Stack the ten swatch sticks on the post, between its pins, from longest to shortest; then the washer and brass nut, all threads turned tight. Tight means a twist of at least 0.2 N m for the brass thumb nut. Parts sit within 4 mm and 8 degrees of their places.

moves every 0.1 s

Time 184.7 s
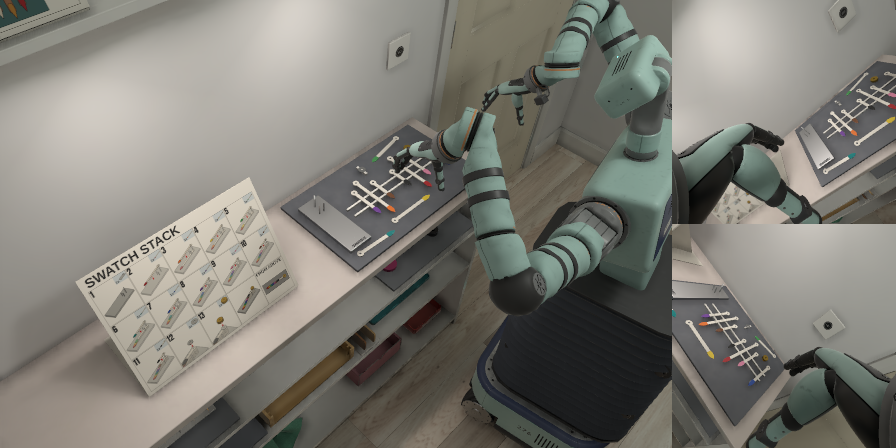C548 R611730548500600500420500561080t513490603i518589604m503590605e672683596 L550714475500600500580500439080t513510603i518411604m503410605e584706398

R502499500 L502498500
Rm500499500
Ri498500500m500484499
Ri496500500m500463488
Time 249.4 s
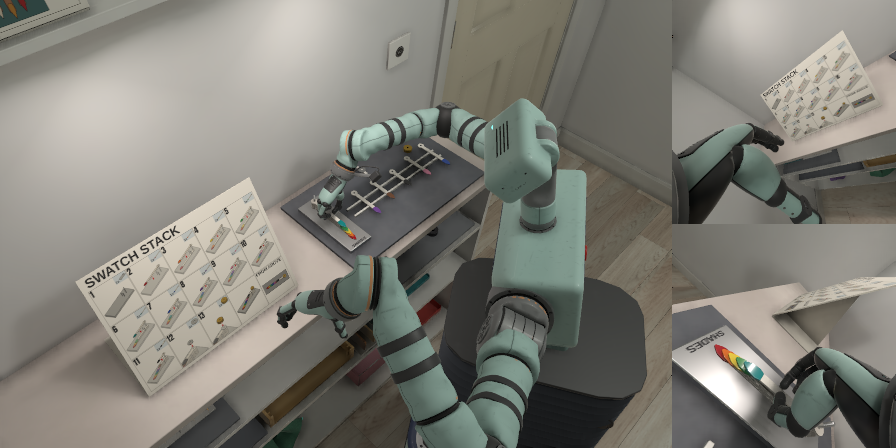C548 R503786514502600498424500436000t515529590i515548592m506536558e582749567 L496714385500600500596500471080t513510603i518411604m503410605e554707324

Rt500499500i500501500
Rt500498500i500502500
Rt500497500i500503500
Ri499504500m500500502
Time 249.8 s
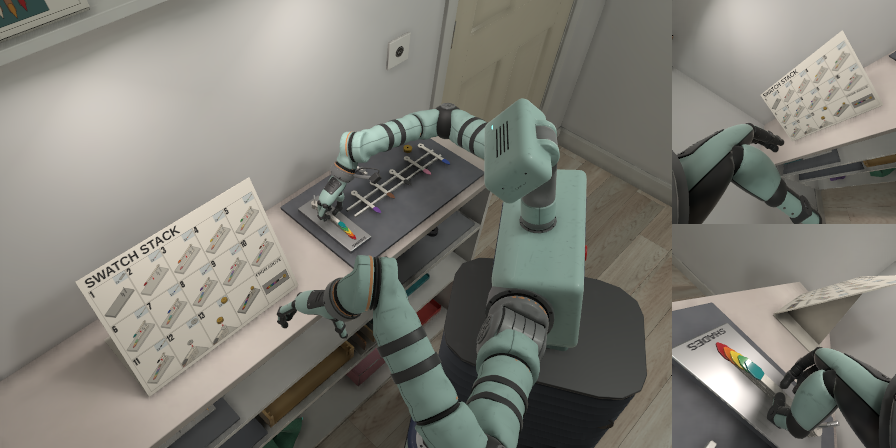C548 R503787513502600498423500436002t515528590i515549592m506536558e582750567 L496714385500600500596500471080t513510603i518411604m503410605e554707324

Rt500499500m500500503
Rm499500503
Rm499500503
hold
hold
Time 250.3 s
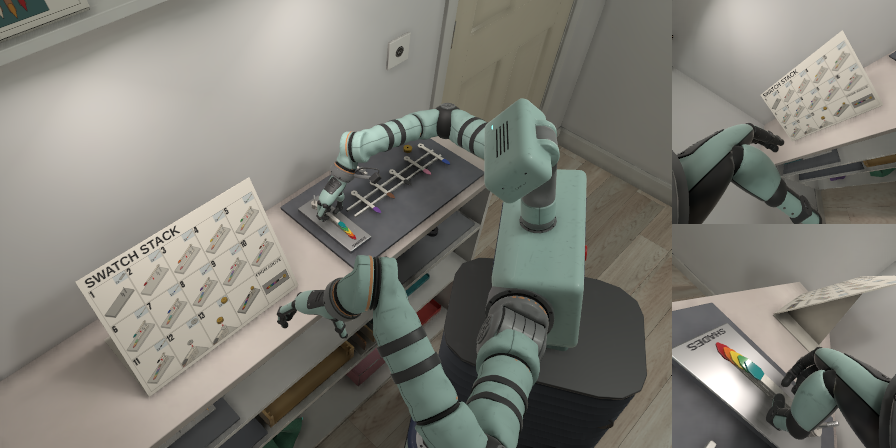C548 R503787513502600498424500436005t514527590i515553592m505536562e582750567 L496714385500600500596500471080t513510603i518411604m503410605e554707324

R503486502501500501500
R508476506502500502500
R523481519
R538491531501499501500
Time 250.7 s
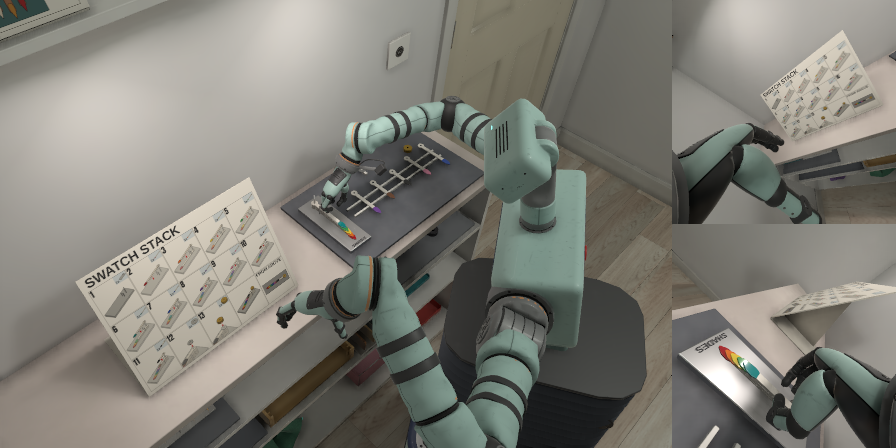C548 R508780517500600500423500436005t514527590i515553592m505536562e587745570 L496714384500600500596500471080t513510603i518411604m503410605e554707324

R546497539
R549499542501499500500
R549499542501499500500
R549499542
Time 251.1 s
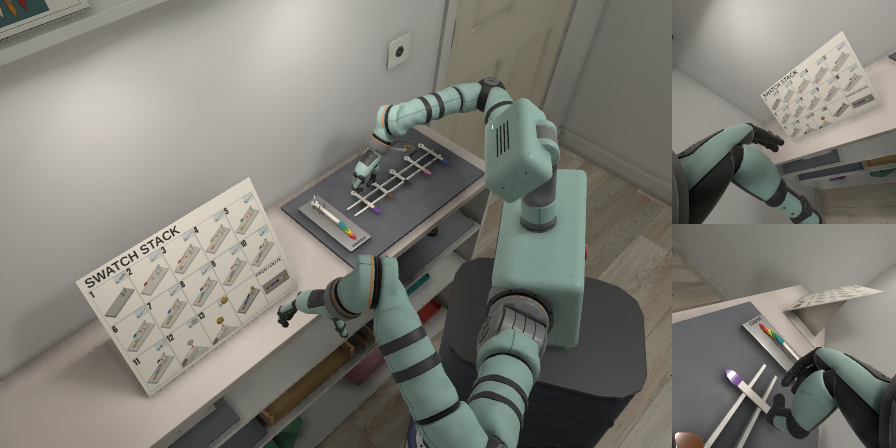C548 R528779535498600502424499435005t514527590i515553592m505536562e613735578 L496714385500600500596500471080t513510603i518411604m503410605e554707324

R550500542500499500500
R550499540500498500500
R548499538501498499500e522415473
R545499539502499499500e514437473
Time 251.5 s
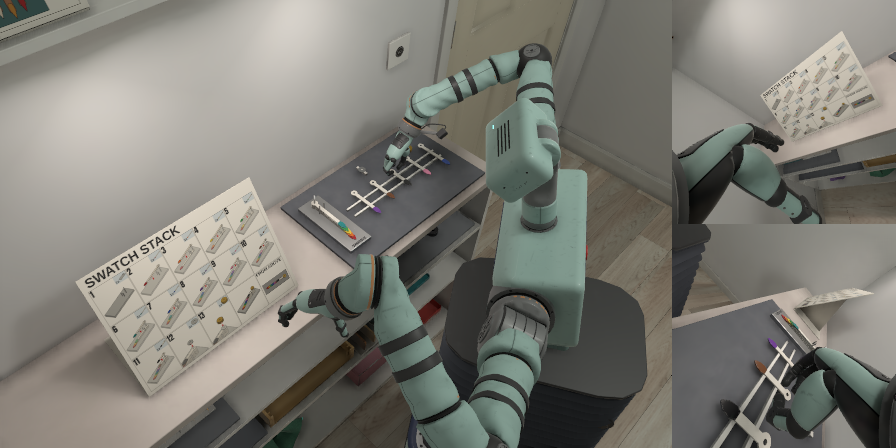C548 R550780551497600502426499433005t514527590i515553592m505536562e631704571 L497714385500600500596500471080t513510603i518411604m503410605e554706324

R541497539e524474483
R538497534501500501500e530498492
R536500531e530508495
R538502532e529512495
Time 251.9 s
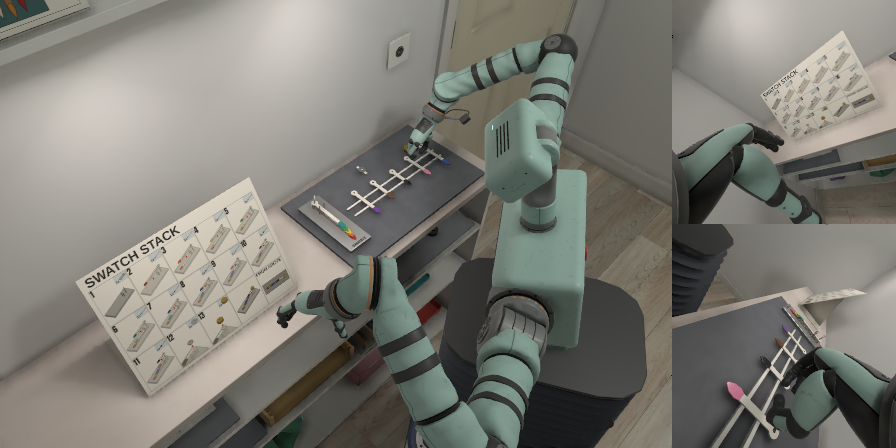C548 R566779566496600504426499433005t514527590i515553592m505536562e643698565 L496714385500600500596500471080t513510603i518411604m503410605e554706324

R539504532501499499500e527515495
R532506526e520514497
R523507518e512511499
R513504509
